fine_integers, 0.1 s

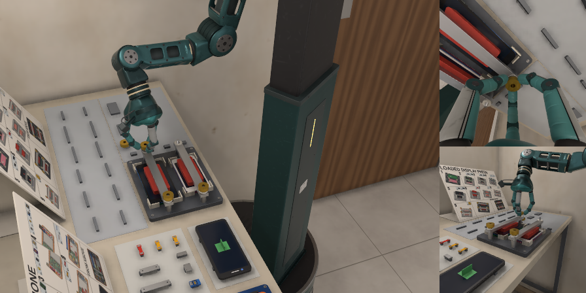R 162 341 71, 0 0 -100, 94 -34 0, 22, tips 0 -18 152, 17 10 152, -17 10 152. Base. Camera -661 1200 1030, 43 -64 -63, -82 -58 3
16216,34139,7053,25678,18069,-57,2168,0,-1813,15216,1658,957,15193,-1746,1008,15157,0,0,0

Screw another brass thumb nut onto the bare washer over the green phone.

16213,34146,7045,28604,12964,-62,698,0,-721,14738,379,69,14499,-539,362,14524,-6,0,1
